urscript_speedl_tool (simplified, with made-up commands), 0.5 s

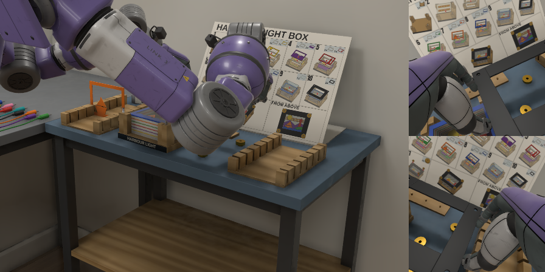R 100 375 1253, -19 97 16, 58 -2 82, 32, tips 15 14 124, 15 79 126, 6 44 74, -10 40 66. L -48 375 1364, 21 97 -14, -61 2 -79, 32, tips 15 -14 124, 15 -80 126, 6 -43 75, -10 -40 66. Base. Camera 503, 1 34 94, 100 -2 0

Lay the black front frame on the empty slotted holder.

right: speedl(in_tool([-0.175, 0.016, 0.024, 0.01, 0.00, -0.04]), a=5)
right: rq_move(171)
right: set_thumb([0.000, 0.000, 0.000])
right: set_index([0.000, 0.000, 0.000])
right: set_middle([0.000, 0.000, 0.000])
right: set_ring([0.000, 0.000, 0.000])
left: speedl(in_tool([0.137, -0.017, 0.107, 0.02, -0.01, -0.02]), a=5)
left: rq_move(167)
left: set_thumb([0.000, 0.000, 0.000])
left: set_index([0.000, 0.000, 0.000])
left: set_middle([0.000, 0.000, 0.000])
left: set_ring([0.000, 0.000, 0.000])
set_base([0.000, 0.000, 0.000])
